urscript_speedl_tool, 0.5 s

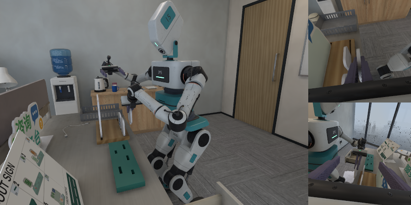R -297 104 1322, 47 24 -85, -88 4 -48, 128. L -173 331 1119, -24 67 71, 95 0 32, 9. Base. Camera 1208, 0 24 97, 100 2 0

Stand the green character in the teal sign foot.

speedl(in_tool([0.000, 0.000, 0.000, 0.00, 0.00, 0.00]), a=5) # right
rq_move(0) # right
speedl(in_tool([-0.152, -0.037, -0.181, 0.00, 0.00, 0.00]), a=5) # left
rq_move(255) # left
set_base([0.000, 0.000, 0.000])
